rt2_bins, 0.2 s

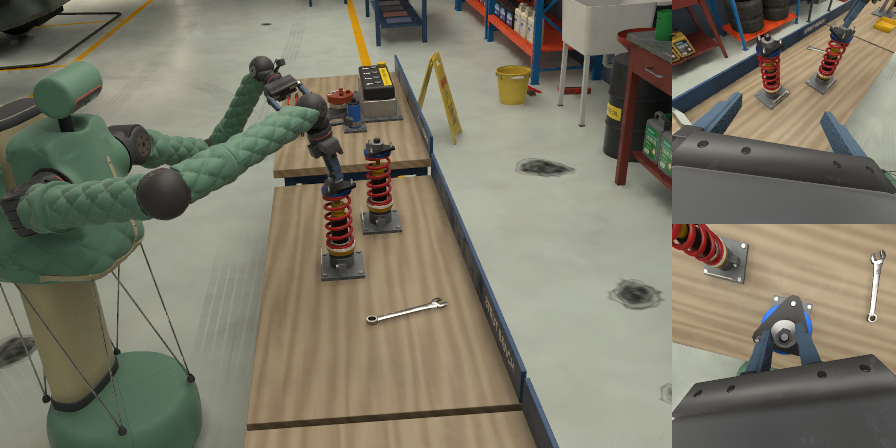R 835 113 1052, 20 20 -96, 69 -72 0, 31. L 587 527 1111, 74 -45 -50, -59 -79 -16, 110. Base. Camera 1389 -1640 1825, -27 85 -45, 96 27 -7

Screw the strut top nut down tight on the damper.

0 128 128 128 110 147 127 182 128 128 128 128 128 128 0 128 128 128
